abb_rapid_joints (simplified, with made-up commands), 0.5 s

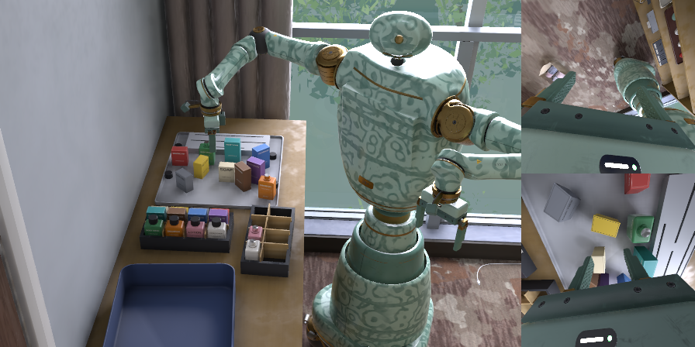R joints 74 88 -79 108 113 -94 84, 379 -481 130, 0 0 -100, -58 -81 0, 54. L joints 36 99 -28 143 127 -102 80, 284 357 217, 0 0 -100, 0 -100 0, 110. Torso joints 328. Base. Camera 1517 1092 1352, -53 -62 -57, -76 65 0
T_ROB_R: MoveAbsJ [74.1,88.2,-78.9,108.4,113.4,-93.9,84.2], v10, fine, tool0;
T_ROB_R: g_MoveTo 54.2;
T_ROB_L: MoveAbsJ [36.4,99.1,-28.2,142.8,127.3,-101.6,79.7], v10, fine, tool0;
T_ROB_L: g_MoveTo 110.0;
Set_torso [327.7];
Set_base [0.0,0.0,0.0];

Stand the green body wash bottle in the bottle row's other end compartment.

T_ROB_R: MoveAbsJ [71.9,94.5,-78.8,101.0,115.6,-90.6,79.7], v200, fine, tool0;
